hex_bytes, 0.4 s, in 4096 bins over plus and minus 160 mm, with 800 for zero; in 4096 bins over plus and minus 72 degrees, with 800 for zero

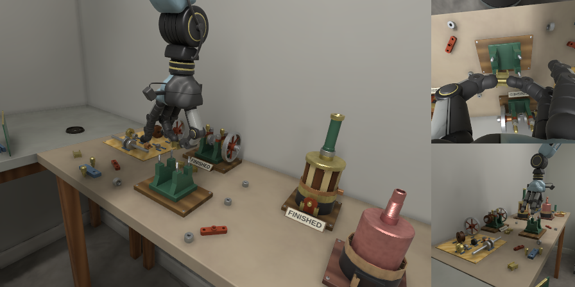R -76 238 592, -1 100 1, -73 -2 68, 15, tips 0 -22 158, 30 95 176, 0 16 161, -30 103 173. Base. Camera 1253, 3 36 93, 100 -9 0

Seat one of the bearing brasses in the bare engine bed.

80B7309017F780272EFF5800800800800800800800800800800800800800800800
